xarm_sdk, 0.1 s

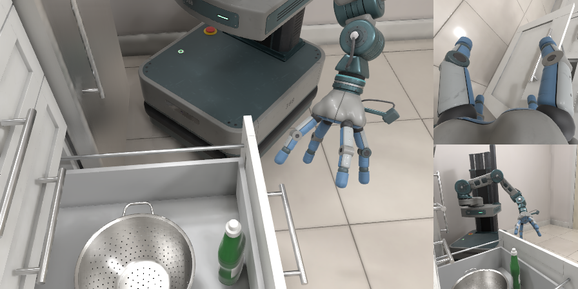R 319 480 228, 65 21 -73, 55 -79 26, 160, tips 0 -93 158, 93 0 158, 0 93 158, -93 0 158. Camera 828 618 882, -49 -41 -77, -64 77 0
arm.set_servo_cartesian([319.1, 479.8, 227.8, 160.5, -39.2, 47.5])
arm.set_gripper_position(850)
arm.move_thumb(0.0, -93.4, 157.5)
arm.move_index(93.3, 0.0, 157.5)
arm.move_middle(0.0, 93.2, 157.6)
arm.move_ring(-93.2, 0.0, 157.6)

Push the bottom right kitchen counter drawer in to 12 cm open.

arm.set_servo_cartesian([332.8, 479.9, 204.5, 158.1, -37.5, 45.5])
arm.move_thumb(0.0, -93.3, 157.6)
arm.move_index(93.1, 0.0, 157.6)
arm.move_middle(0.0, 93.1, 157.6)
arm.move_ring(-93.1, 0.0, 157.6)
